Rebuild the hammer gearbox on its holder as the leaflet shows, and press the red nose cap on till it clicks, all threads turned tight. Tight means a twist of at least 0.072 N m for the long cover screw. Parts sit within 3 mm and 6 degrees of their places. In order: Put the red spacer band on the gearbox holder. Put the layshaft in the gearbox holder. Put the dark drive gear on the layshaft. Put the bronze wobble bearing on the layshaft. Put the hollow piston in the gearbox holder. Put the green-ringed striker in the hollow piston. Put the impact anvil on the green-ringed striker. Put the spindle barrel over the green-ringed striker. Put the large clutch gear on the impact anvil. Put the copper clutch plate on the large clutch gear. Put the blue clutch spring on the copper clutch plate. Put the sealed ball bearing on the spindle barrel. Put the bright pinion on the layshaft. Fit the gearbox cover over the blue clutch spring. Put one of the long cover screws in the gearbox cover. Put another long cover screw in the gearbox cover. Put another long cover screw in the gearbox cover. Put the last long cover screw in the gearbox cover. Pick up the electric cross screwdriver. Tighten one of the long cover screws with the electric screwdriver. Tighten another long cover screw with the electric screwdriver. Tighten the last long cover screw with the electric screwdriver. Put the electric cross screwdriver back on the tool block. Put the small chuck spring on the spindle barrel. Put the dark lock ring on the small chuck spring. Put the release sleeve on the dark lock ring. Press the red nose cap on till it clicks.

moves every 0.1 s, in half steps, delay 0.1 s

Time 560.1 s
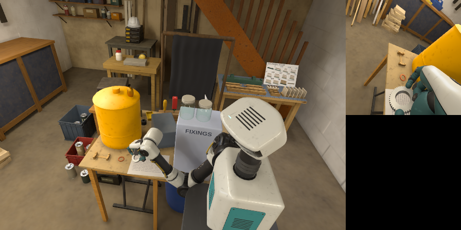C535 R462698428500600500417500555028t517518607i516577608m507545562r490543556l478542551e527709395

B430499513
B429499514
B427500514
B428500514
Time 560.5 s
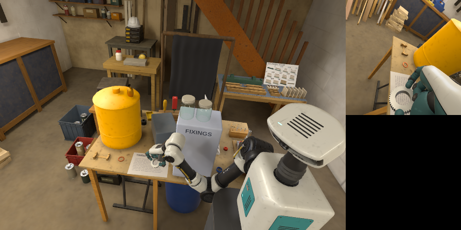C535 R489698420500600500415500552028t517518607i516577608m507545562r490543556l478542551e554709390

B428499514
B428499514
B431500514
B432500513
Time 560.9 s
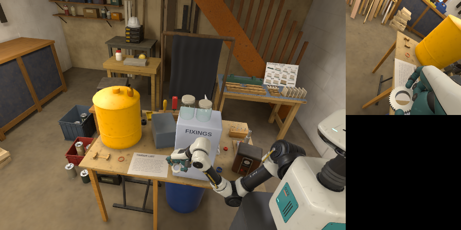C535 R516698412500600500413500548028t517518607i516577608m507545562r490543556l478542551e583709385

B436500512
B439500512
B445500511
B451500510
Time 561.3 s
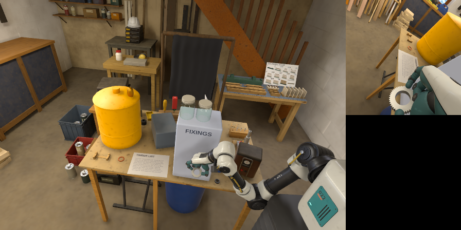C535 R541698406500600500411499545028t517518607i516577608m507545562r490543556l478542551e609709382

B457500508
B462500507
B468500506
B475500505
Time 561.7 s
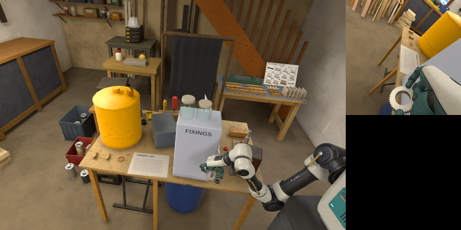C535 R557698403500600500410500543028t517518607i516577608m507545562r490543556l478542551e627709380

B482500504
B490500502
B496499501
B497498501
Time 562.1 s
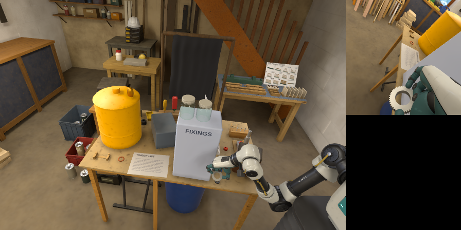C535 R564698402499600500409499542028t517518607i516577608m507545562r490543556l478542551e635709379

B493495501
B488492502
B483490504
Rt499508498i502490497 B478487505
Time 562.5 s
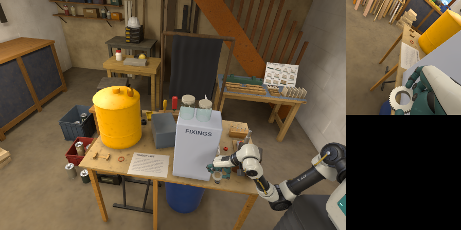C535 R566699404500600500409500542028t517518607i516577608m507545562r490543556l478542551e638709381

B474484506
B470482507
B467480508
B464478508
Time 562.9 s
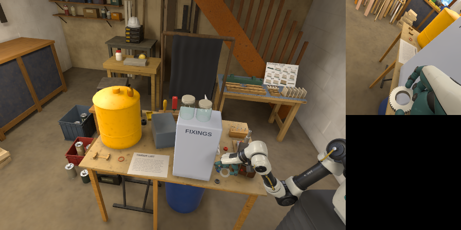C535 R577698409500600500408500540028t516518607i517577608m507545562r490543556l478542551e648710387

B461476509
B458475510
B456473510
B454472510
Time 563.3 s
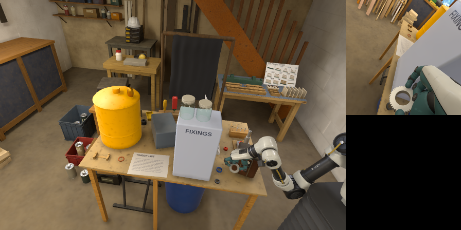C535 R592698416500600500407500537028t516518607i517577608m507545562r490543556l478542551e663709397

B453472511
B452471511
B452471511
B452471511
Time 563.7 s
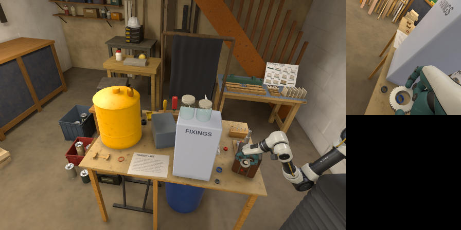C535 R609698426500600500406500534028t516518607i517577608m507545562r490543556l478542551e681709408

B453472511
B455472510
B456473510
B458474510
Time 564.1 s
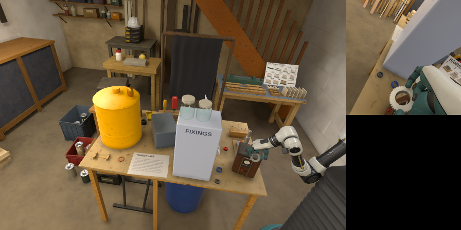C535 R627698436500600500405500531028t516518607i517577608m507545562r490543556l478542551e699709421

B460476509
B463478508
B467480507
B470481507
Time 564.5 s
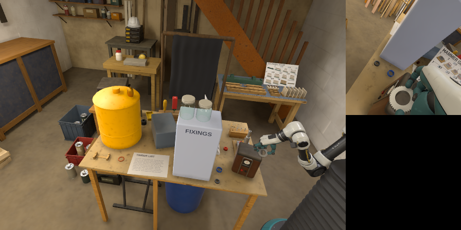C535 R641698445500600500404500529028t516518607i517577608m507545562r490543556l478542551e713709432

B474484506
B478487505
B482489504
B487492503
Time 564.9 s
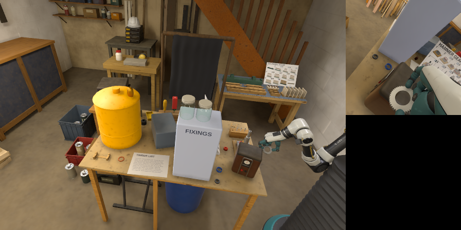C535 R650698452500600500404500527028t516518607i517577608m507545562r490543556l478542551e723709439

B491495502
hold
hold
hold
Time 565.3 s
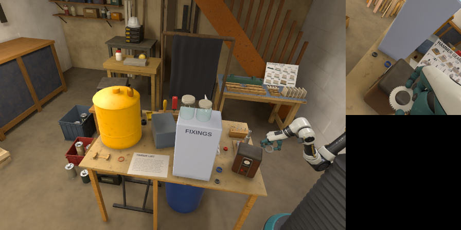C535 R652698453500600500404500527028t516518607i517577608m507545562r490543556l478542551e727709442

R494488510496494500500
R492478526490488499500
R489478544487484498500
R488488549486484499500
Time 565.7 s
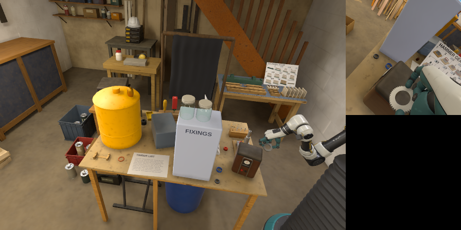C535 R650696456500600496402501521028t516518607i517577608m507545562r490543556l478542551e725709452

R487492552487484501500
R486492548486484499500
R485492546486486499500
R485492549486486499500
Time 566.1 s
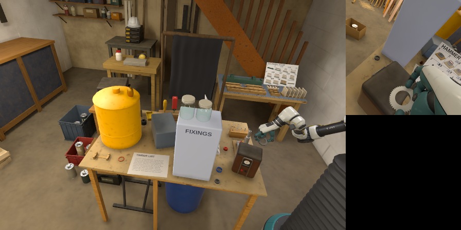C535 R647695467502599487401504510028t516518607i517577608m507545562r490543556l478542551e729698488

R483494550486484499500
R479494559483482499500
R474492569481480500500
R469490581479478501500
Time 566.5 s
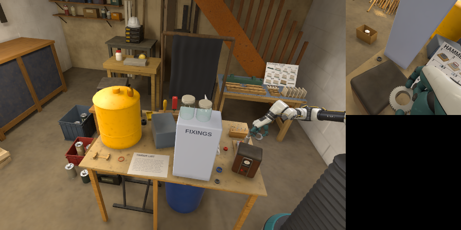C535 R644695478507597477400506497028t516518607i517577608m507545562r490543556l478542551e737673515

R465490590478476499500
R470494590477474500500
R484506579477472500500
R507522566477472500500
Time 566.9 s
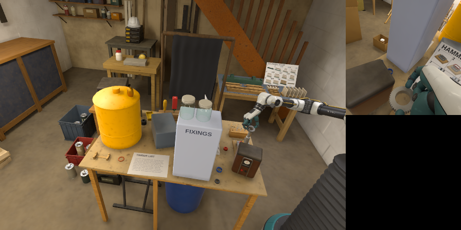C535 R638694496513592464402505478028t516518607i517577608m507545562r490543556l478542551e735661520

R534540545478472499500
R545548529480476498500
R538546517485480498500
R522532506490486499500
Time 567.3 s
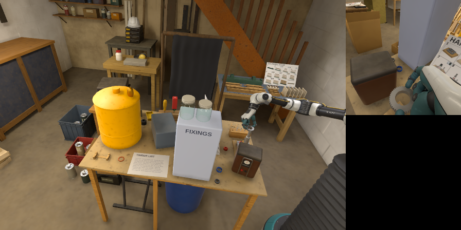C535 R644703505522586453408501461028t516518607i517577608m507545562r490543556l478542551e732663518

R509514499
R503500498500498500500
hold
R503496498
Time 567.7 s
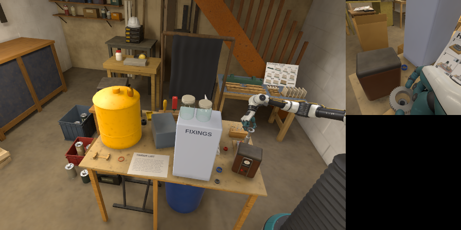C535 R645706506524584451410500456028t516518607i517577608m507545562r490543556l478542551e731666517

R503496498500500500500
R503498498498500501500
R504498500496500505500
R505500501494500506500
R505500501494500506500
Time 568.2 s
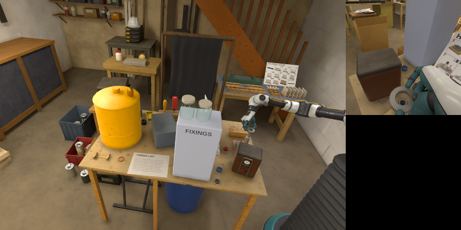C535 R645707506522584450410498456028t516518607i517577608m507545562r490543556l478542551e731666517

R503512498496500505500
R503526498
R503538498
R503542498t501508498
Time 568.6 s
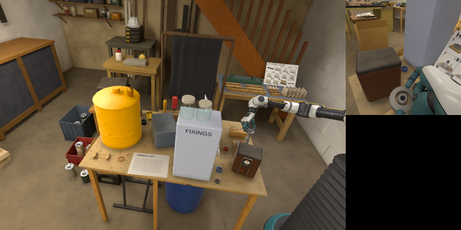C535 R646711506520583448410494456028t516518607i517577608m507545562r490543556l478542551e732667517

R502540496
R501534497
R502522499501508502500
R503510498501516502500
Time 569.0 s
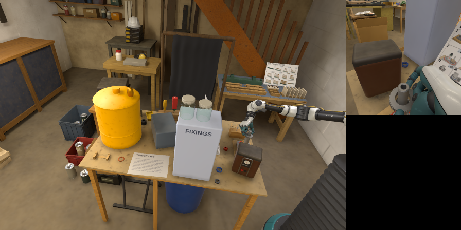C535 R646720506520583447410494457028t517518607i517577608m507545562r490543556l478542551e730671513

R506502499500518500500
R506498499500516500500
R502498499500506500500
R501500497500492500500
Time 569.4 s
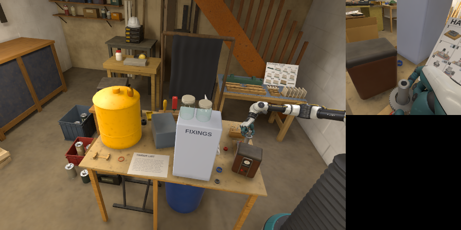C535 R646721506514583446406494467028t517518607i517577608m507545562r490543556l478542551e736670517

R498502497500484500500
R500500496500480500500
R500500496500482500500
R502500496500484500500
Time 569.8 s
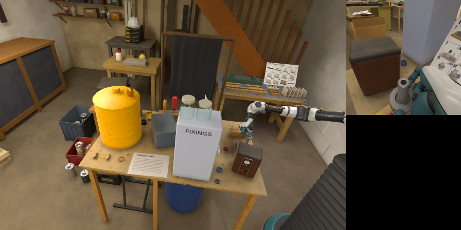C535 R646722506520583447410494457028t517518607i517577608m507545562r490543556l478542551e731672513

R502500496
hold
hold
hold
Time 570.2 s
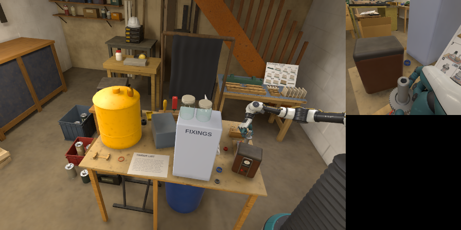C535 R646723506523582448412494452028t517518607i517577608m507545562r490543556l478542551e726674510

hold
hold
R505494497
hold
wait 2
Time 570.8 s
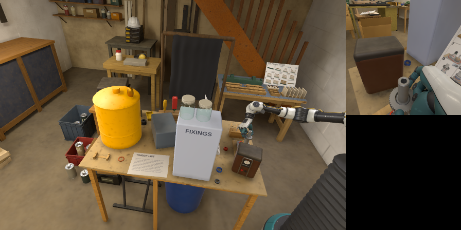C535 R646723506523582448412494452028t517518607i517577608m507545562r490543556l478542551e727674510

R502512496
R502528496
R502538496500498500500
R502540496
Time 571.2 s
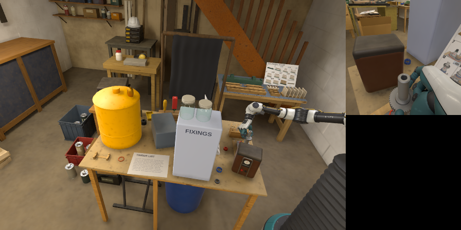C535 R646726506523582448412494452028t517518607i517577608m507545562r490543556l478542551e726675509

R502540496
R503538498
R503536498
R502532496
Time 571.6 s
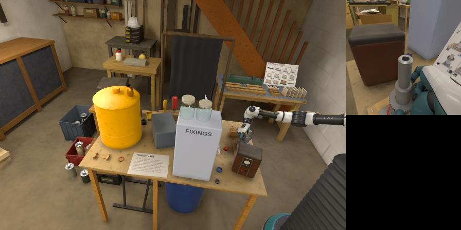C535 R646735506523582448413494451028t517518607i517577608m507545562r490543556l478542551e720677504

R502518496
hold
hold
hold
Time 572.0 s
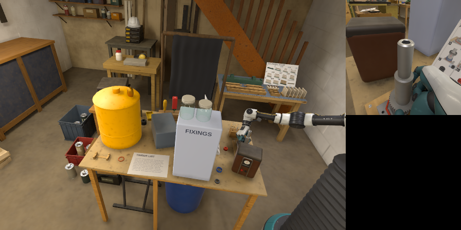C535 R646740506523582448413494451028t517518607i517577608m507545562r490543556l478542551e716677501

Rt500504499i500495498
R504496500t500499500i500499500
R501496502t500498500i500502500
R499492503t499495503i499504504
R499480503t498494506i499506507m500499503r500499502l500499501
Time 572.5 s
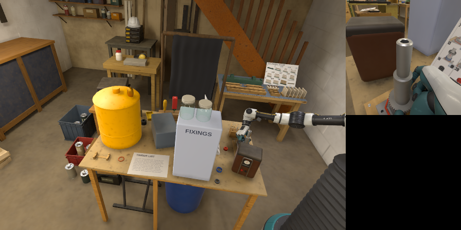C535 R645740507523582448413494451031t517516607i517578608m507545562r490543556l478542551e714676500

R501464502i499504505m500499506r501497503l501497503
R503440501r500498506l501498505
R503422498t499500500m500500506r500499504
R505414497m499500506l500500502
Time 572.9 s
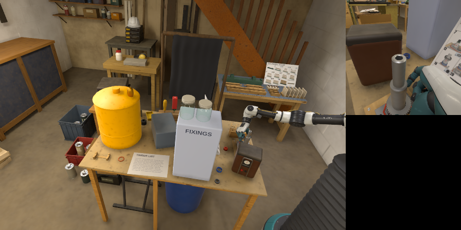C535 R645732508523583449413494451038t515510613i516583614m507544568r490540560l479539555e717676503

R504414495r500500502l500501503
R504416495m500500503
R502416496r500500502
R502414496r500500502l500500501
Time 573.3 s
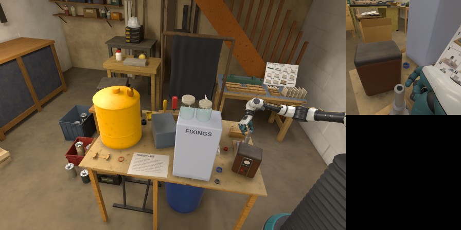C535 R645715508523583449413494451037t515511612i516583614m506544574r490540563l478540558e725671511

R500414496502502499500r500500502
R487424487509510499500r500500502l500499501
R473440474514520501500
R464460456519526500500
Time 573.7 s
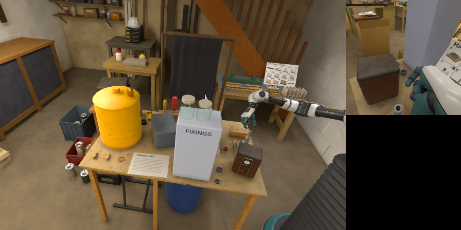C535 R643699506521585451411496455037t515511612i516583614m506544574r490540565l478539559e729664516

R471478443522528501500
R490490429524530502500l501500500
R513496420524530502500
R526500410522530501500
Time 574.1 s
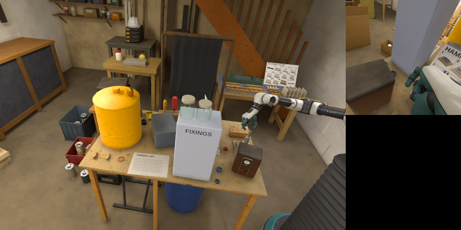C535 R638696495512592463403502474037t515511612i516583614m506544574r490540566l479539559e734662520

R531500407521528499500
R528500414519524500500
R521500427517524501500
R515500435517522501500
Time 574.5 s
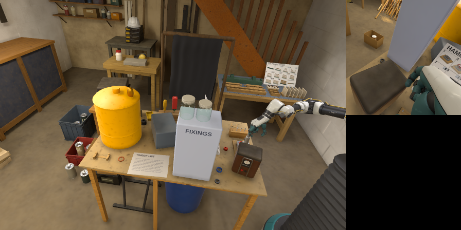C535 R644697478505597475400503493037t515511612i516583614m506544574r490540566l479539559e740662522

R513500443514520501500
R514500445514518501500
R516500449515516498500
R515500447515516498500
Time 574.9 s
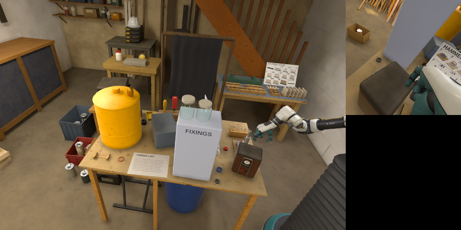C535 R647697467500599484400502508037t515511612i516583614m506544574r490540566l479539559e735690501

R515502447515516498500
R515502447515516498500
R515506451515514498500
R511514461515514498500
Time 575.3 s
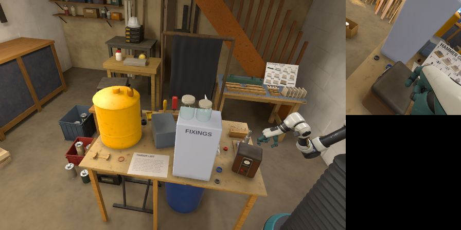C535 R650697457499600493402500521037t515511612i516583614m506544574r490540566l479539559e727707465

R509518476512510497500
R504510488
hold
hold
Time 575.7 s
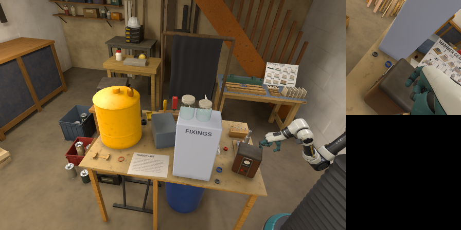C535 R651700453500600500404500527037t515511612i516583614m506544574r490540566l479539559e728710444

R501498497500500500500
hold
hold
B502501500
